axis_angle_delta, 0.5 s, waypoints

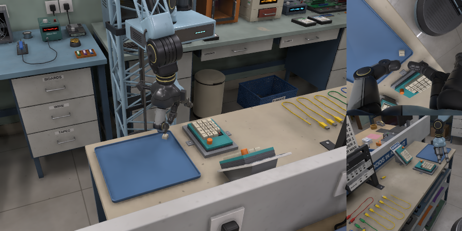R 536 -230 57, -5 7 -100, -57 81 9, 15, tips 0 -20 158, 30 124 157, 0 18 160, -30 123 159. Camera 1317 -691 686, -71 44 -55, 52 86 1

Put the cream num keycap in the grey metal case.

position: -0.5 -0.9 -1.4; rotation: -0.07 0.05 1.00 4.1; thumb: 0.0 0.0 0.0; index: 0.0 0.0 0.0; middle: 0.0 0.0 0.0; ring: 0.0 0.3 -0.3
